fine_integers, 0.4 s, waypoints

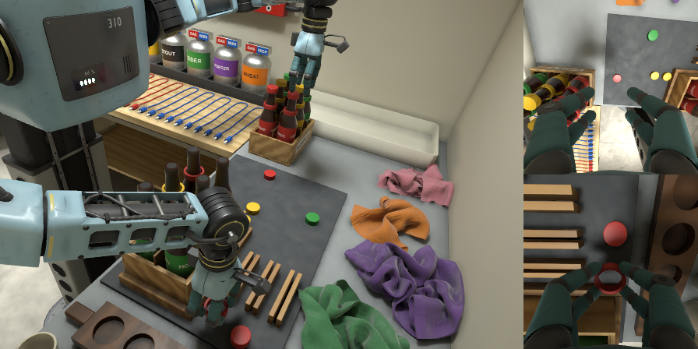R 490 -166 67, 1 0 -100, 1 -100 0, 21, tips 19 -19 130, 19 18 131, -19 19 131, -19 -20 131. L 430 350 311, 0 0 -100, 6 -100 0, 42, tips 19 29 131, 19 -29 132, -19 -29 131, -19 29 131. Base. Camera 651 -456 608, -28 76 -59, 90 42 11
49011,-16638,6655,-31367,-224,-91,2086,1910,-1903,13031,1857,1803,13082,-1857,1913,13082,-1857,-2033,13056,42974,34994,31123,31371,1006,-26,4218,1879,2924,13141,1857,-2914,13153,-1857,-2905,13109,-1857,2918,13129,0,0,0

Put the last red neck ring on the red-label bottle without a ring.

48784,-14307,17122,-31252,-3584,-14,594,1877,-954,12725,1857,162,12442,-1857,407,12542,-1857,-465,12508,42958,34997,31129,31373,1007,-19,4182,1879,2939,13142,1857,-2907,13159,-1857,-2890,13111,-1857,3017,13128,-10,-7,0
